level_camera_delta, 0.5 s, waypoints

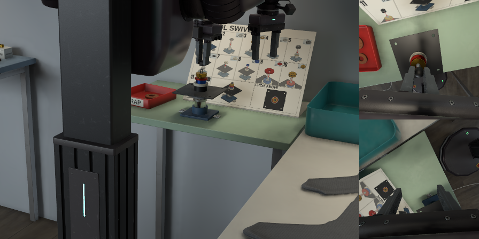R 262 329 1615, 0 100 -1, -76 0 -64, 70. L 83 377 1728, 0 100 0, 74 0 -68, 17. Base. Camera 560, 1 32 95, 100 -3 0

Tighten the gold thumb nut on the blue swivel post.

R498500500 L498499500500500500483 B500500500
